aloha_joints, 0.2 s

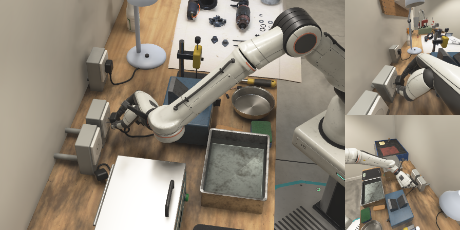R joints 20 38 91 -90 71 156, 642 -439 99, 44 -54 -72, -73 -68 7, 13, tips 22 45 176, 21 94 177, 9 64 89, -14 61 79, -31 60 72. Torso joints 533. Camera 1183 608 1245, -42 -58 -69, -81 59 0
[0.346, 0.672, 1.590, -1.577, 1.239, 2.717, 0.10, 0.022, 0.045, 0.176, 0.021, 0.094, 0.177, 0.009, 0.064, 0.089, -0.014, 0.061, 0.079, -0.031, 0.060, 0.072, 0.533]

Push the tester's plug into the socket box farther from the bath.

[0.348, 0.688, 1.592, -1.601, 1.228, 2.763, 0.00, 0.027, 0.092, 0.154, 0.031, 0.043, 0.154, 0.009, 0.064, 0.089, -0.015, 0.061, 0.080, -0.031, 0.060, 0.072, 0.532]
